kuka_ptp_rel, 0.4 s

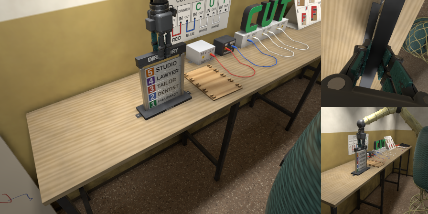R joints 138 21 43 102 -46 -65 -32, 719 -60 260, 0 0 -100, -99 13 0, 24. Torso joints 635. Base. Camera 161 385 613, 60 -45 -66, -64 -77 -5

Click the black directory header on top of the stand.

PTP_REL {A1 -0.30, A2 0.00, A3 -0.33, A4 0.26, A5 -0.30, A6 0.60, A7 0.07}
GRIP(0.5)
